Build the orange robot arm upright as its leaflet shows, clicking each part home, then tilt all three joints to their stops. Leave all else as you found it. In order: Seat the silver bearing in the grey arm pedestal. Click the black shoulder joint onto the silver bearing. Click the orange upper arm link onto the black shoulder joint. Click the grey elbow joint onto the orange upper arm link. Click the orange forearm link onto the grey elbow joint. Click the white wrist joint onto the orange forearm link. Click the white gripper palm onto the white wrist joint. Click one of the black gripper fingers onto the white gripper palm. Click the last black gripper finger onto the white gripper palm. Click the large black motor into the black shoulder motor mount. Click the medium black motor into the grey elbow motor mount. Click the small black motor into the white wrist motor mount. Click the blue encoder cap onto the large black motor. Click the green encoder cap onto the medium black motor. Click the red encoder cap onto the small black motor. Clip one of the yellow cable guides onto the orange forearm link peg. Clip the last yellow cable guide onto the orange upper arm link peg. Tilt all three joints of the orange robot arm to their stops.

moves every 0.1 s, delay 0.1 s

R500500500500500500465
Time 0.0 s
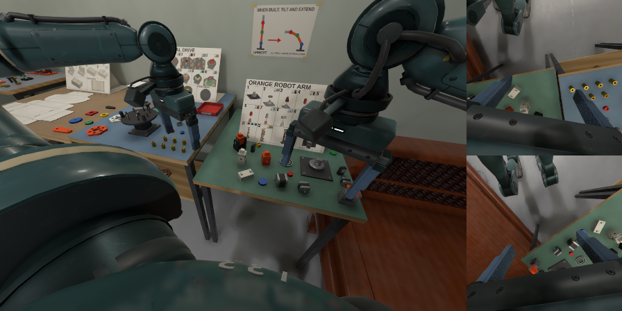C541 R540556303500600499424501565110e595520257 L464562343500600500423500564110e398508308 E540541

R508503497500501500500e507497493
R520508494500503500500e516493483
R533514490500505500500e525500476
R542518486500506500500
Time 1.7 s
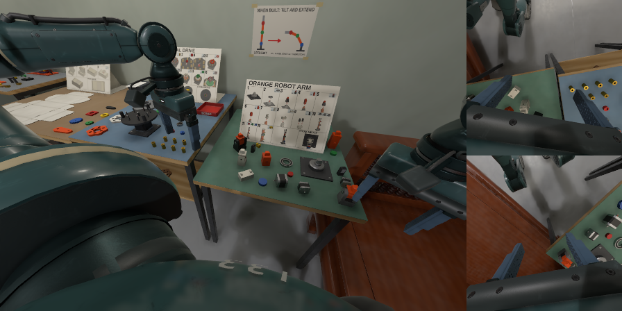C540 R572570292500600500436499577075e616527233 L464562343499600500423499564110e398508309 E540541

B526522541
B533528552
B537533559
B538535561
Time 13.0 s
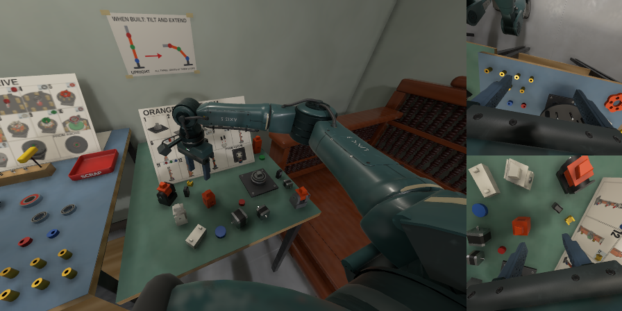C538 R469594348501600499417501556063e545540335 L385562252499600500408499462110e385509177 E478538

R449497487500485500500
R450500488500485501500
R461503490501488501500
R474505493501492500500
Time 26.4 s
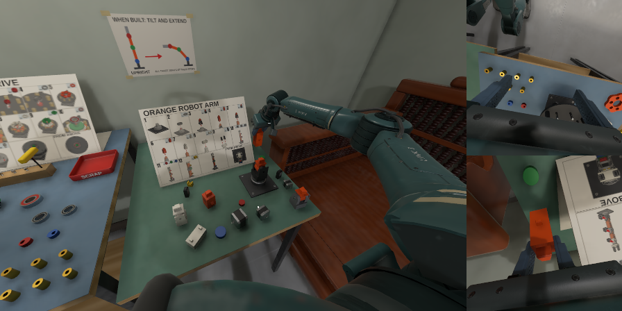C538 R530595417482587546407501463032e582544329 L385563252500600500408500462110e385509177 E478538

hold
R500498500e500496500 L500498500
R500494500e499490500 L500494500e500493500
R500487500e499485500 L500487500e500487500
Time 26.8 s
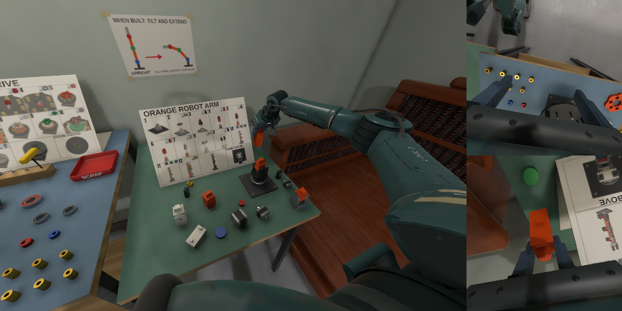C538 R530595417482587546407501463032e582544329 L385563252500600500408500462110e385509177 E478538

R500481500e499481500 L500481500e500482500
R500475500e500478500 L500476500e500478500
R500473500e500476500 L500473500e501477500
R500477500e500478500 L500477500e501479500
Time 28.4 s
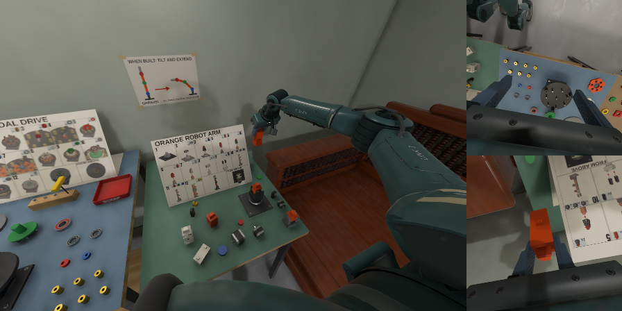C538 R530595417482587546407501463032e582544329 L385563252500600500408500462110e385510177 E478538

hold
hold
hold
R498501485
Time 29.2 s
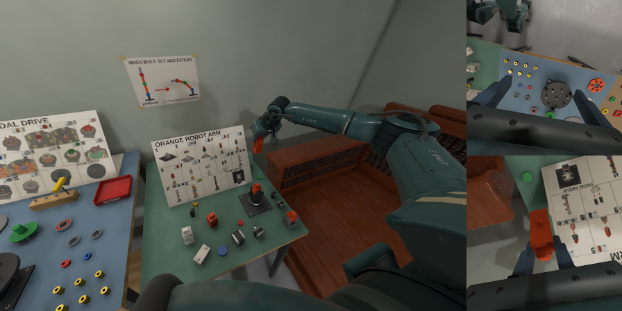C538 R529597401483587546407501463032e590543325 L385563252500600500408500462110e385509177 E478538

R495508440
R495510440
R495511442499500500500
R497513456
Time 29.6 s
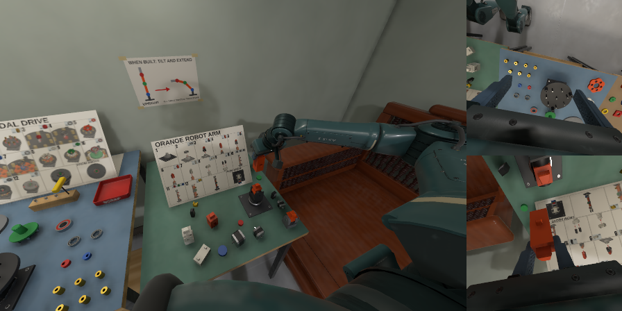C538 R526600375482587546407501463032e602544317 L385563252500600500408500462110e385509177 E478538

R498514472
R499511487
R500506496
hold
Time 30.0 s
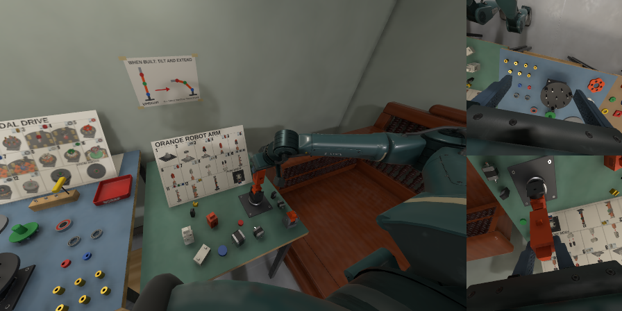C538 R526605364483587546407501463032e605545314 L385563252500600500408500462110e385509177 E478538

hold
hold
R500504500
R500509500
R500512500
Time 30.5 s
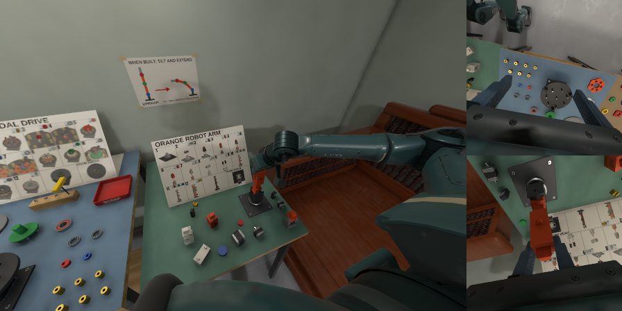C538 R526606364483587546407501463032e605546314 L385563252500600500408500462110e385509177 E478538

R499511500
R500511500
R500511500
R500512500
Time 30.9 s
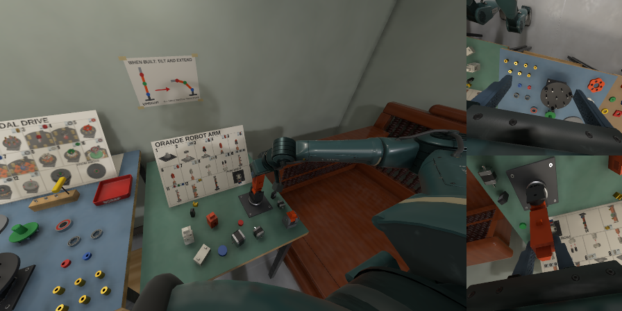C538 R526611364483587546407501463032e604547314 L385563252500600500408500462110e385509177 E478538

R500512499
R501514499
R500515500
R500515500
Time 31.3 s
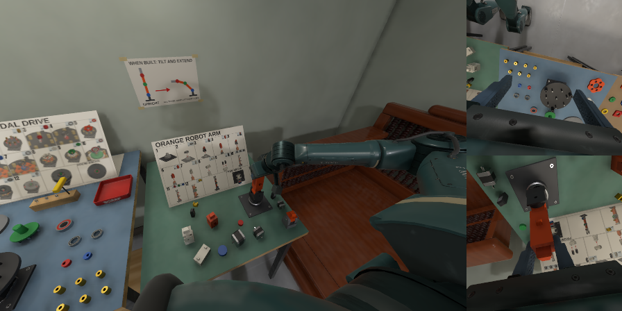C538 R526613365483587547407501463032e604548315 L385563252500600500408500462110e385509177 E478538

R501514500
R501508500
R500501500
R500500500e500495501
Re500495501
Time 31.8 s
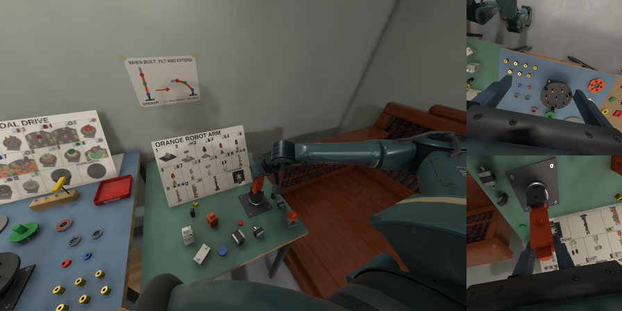C538 R526613364483587546407501463032e604548314 L385563252500600500408500462110e385509177 E478538

hold
hold
R500500499500500500512
hold
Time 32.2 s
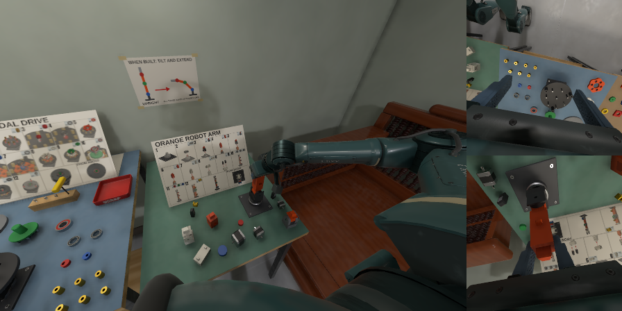C538 R526613364483587546407501463032e604547315 L385563252500600500408500462110e385509177 E478538

hold
hold
R500497501
R500485501
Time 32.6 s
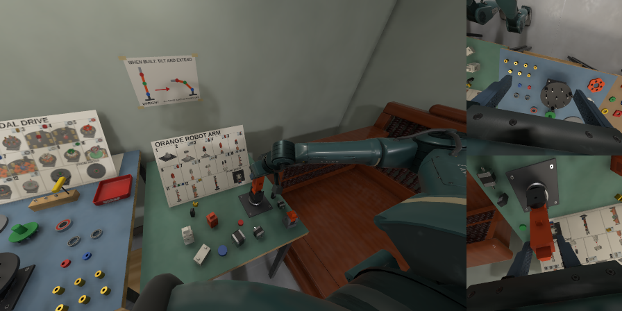C538 R526613364483587546407501463044e604547315 L385563252500600500408499462110e385509177 E478538

R500470501500501501500
R497459503498506503500
R493457508496512507500
R488470513495520512500
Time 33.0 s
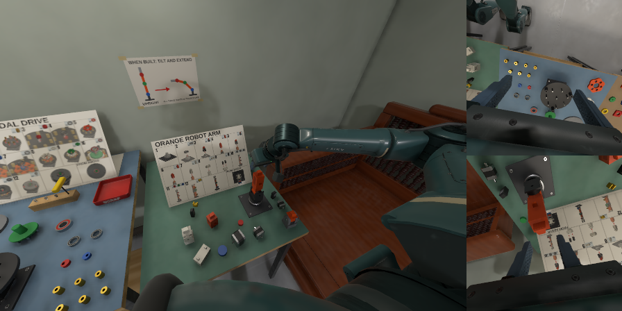C538 R525598365482587546405497470044e605544314 L385563252500600500408499462110e385509177 E478538

R485485517493526515516
R483492519492529517500
R484494519492530517500
R484494519492530516500
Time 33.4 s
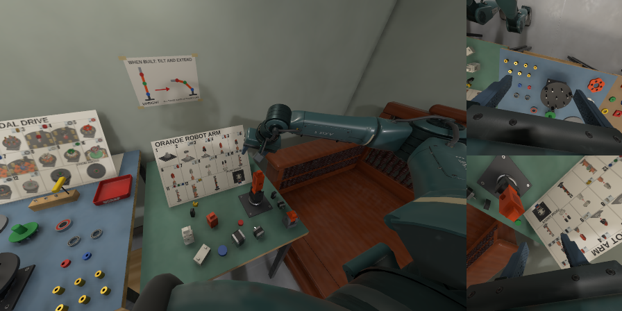C538 R518591373480588544404473510060e599543319 L385563252500600500408499462110e385509177 E478538

R484494520492530516500
R484494519492529517500e483498511
R484494519492529517500e483498510
R484493519492529516500e481503510
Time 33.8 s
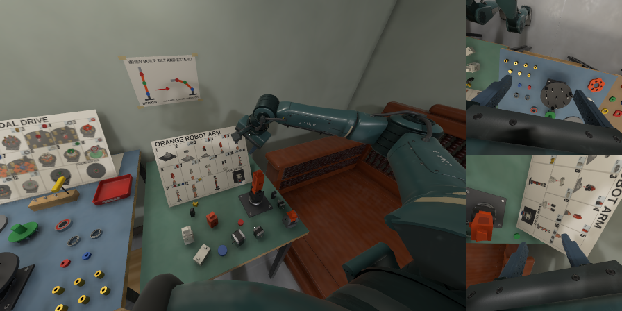C538 R511588381478588543429456555060e591543325 L385562252500600500408499462110e385509177 E478538

R484494519491529516500e480503510
R484494519491530516500
R484493519491530516500
R484493519491530516500
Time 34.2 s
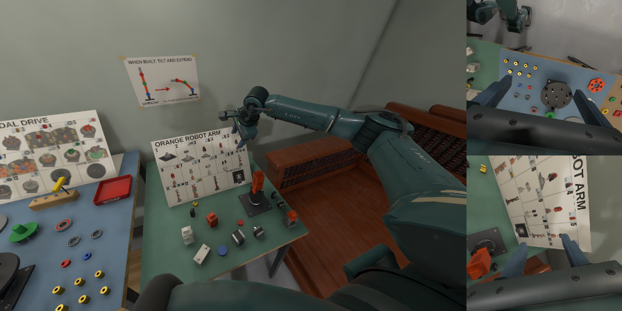C538 R504586390477588541473453584060e582544329 L385563252500600500408500462110e385509177 E478538

R485494519491530516500
R484494519491530516500
R484493519491530515500
R484493519491529515500
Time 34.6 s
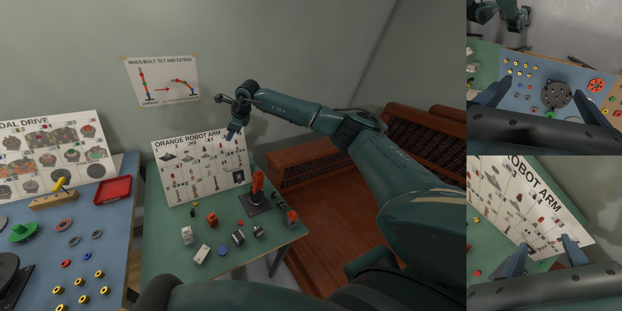C538 R497583398474588540525466591060e572545333 L385563252500600500408499462110e385509177 E478538

R484493519490529516500
R484493519490529515500
R485494518491528514500
R488495514493523512500 L500500500
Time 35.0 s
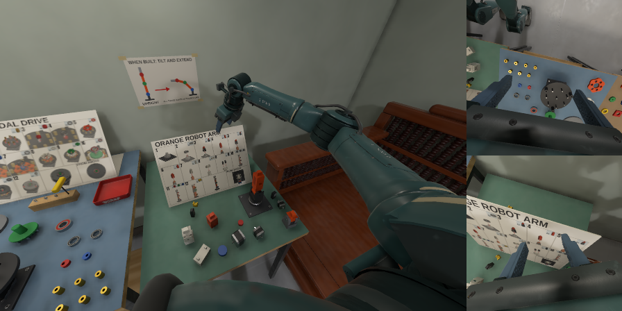C538 R489580407472588539568490573060e560545335 L385563252500600500408499462110e385509177 E478538

R492496510495516508500
R496497505498508504500
hold
R500500500
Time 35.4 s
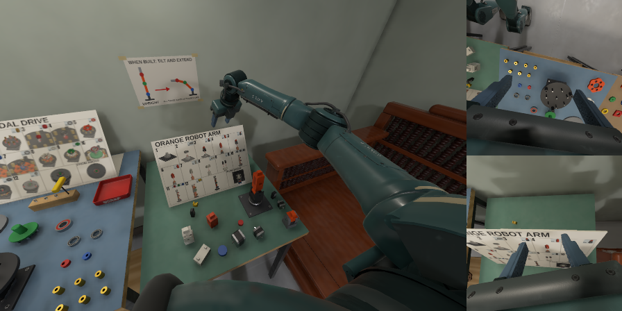C538 R487579411471587539582502557060e553544335 L385563252500600500408499462110e385509177 E478538

hold
hold
hold
R510502488499496497497
R520504475499491494497
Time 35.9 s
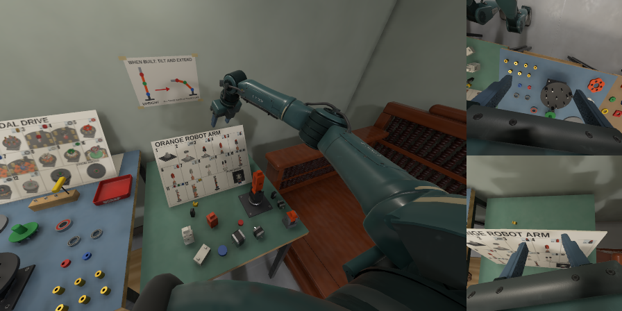C538 R487579410471587539581501558060e553544335 L385563252500600500408500462110e385509177 E478538

R530507465499487492500
R536511459499484491500
R539517457498483491500
R539521458497483491500
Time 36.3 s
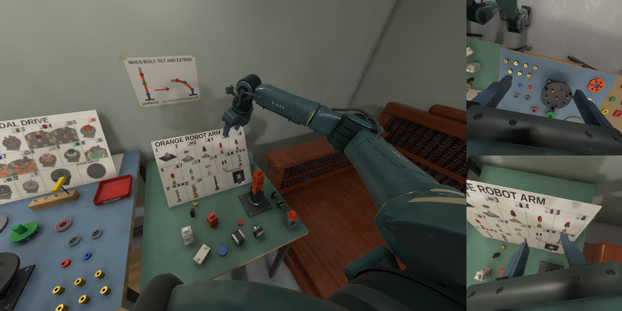C538 R501583394475591533567492574057e571546333 L385563252500600500408500462110e385509177 E478538

R538524459497482491500
R538525460496482491500
R538525460496482492500
R539526460496482492500
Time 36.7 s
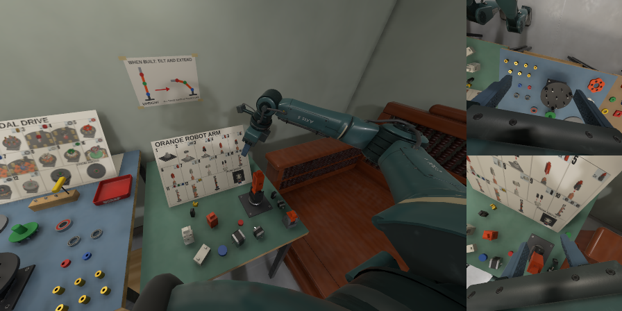C538 R517593376480595522544489589057e589549325 L385563252500600500408500462110e385509177 E478538

R539526460496482491500
R539526460496482491500
R539526461497482492500
R538526462497483492500
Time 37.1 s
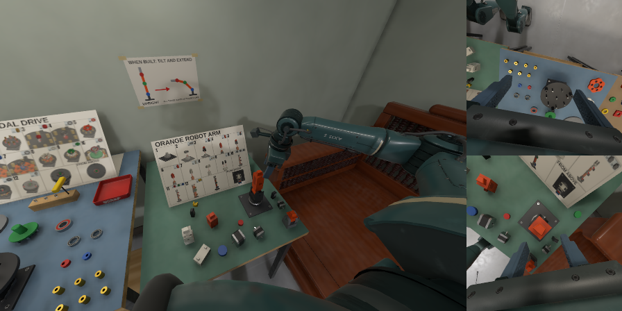C538 R534604358487598513517489598057e604549314 L385563252500600500408500462110e385509177 E478538

R538529462496483492500
R537532465495482492500
R534537470495481493500
R529541476495482494500
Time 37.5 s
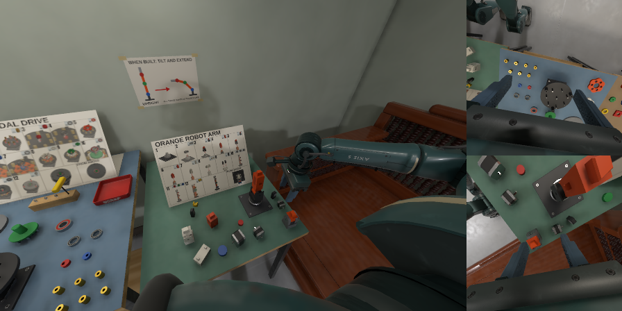C538 R551617342496600505488495599057e615547302 L385563252500600500408500462110e385509177 E478538

R520535485496486496500
R513526492497491497500
R506513496499496498500
hold
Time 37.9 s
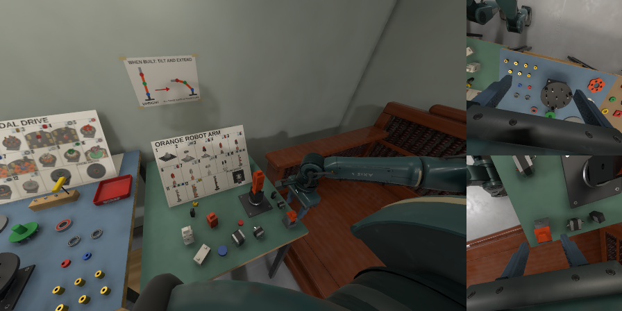C538 R559631336501600499470502595057e617548299 L385563252500600500408500462110e385509177 E478538

R500500500500500500500
hold
R500502500
R500513500
R500525500
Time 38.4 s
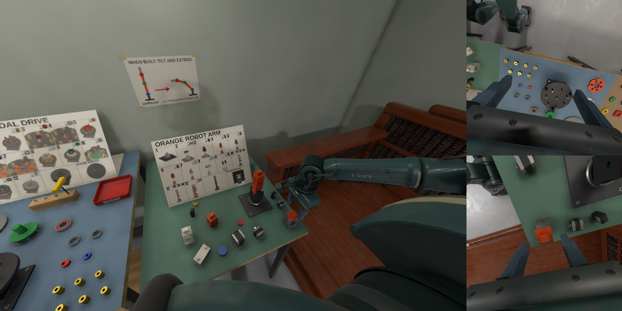C538 R559632336501600499470501595057e617548299 L385563252500600500408500462110e385509177 E478538

R500529500e494506508
R500529500
R499529501
R500529499
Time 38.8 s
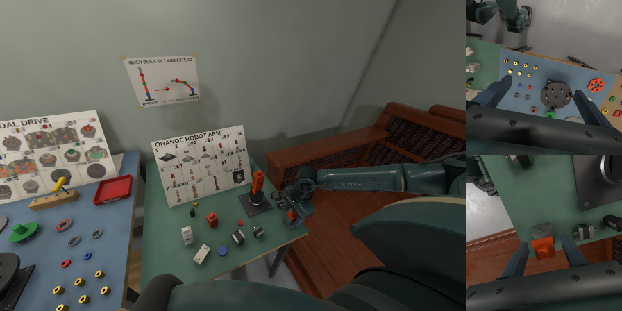C538 R559645336501600499470502595057e614552302 L385563252500600500408500462110e385509177 E478538

R500521499
R500513500500500501460
R501506500500500501460
R500501500500500500460
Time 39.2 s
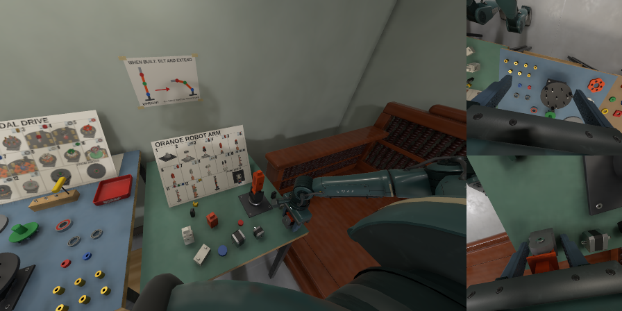C538 R559654336501600499470501595053e611556304 L385563252500600500408500462110e385509177 E478538

R500500500500500500460
R499500500500500500461
R500500500
R500498500
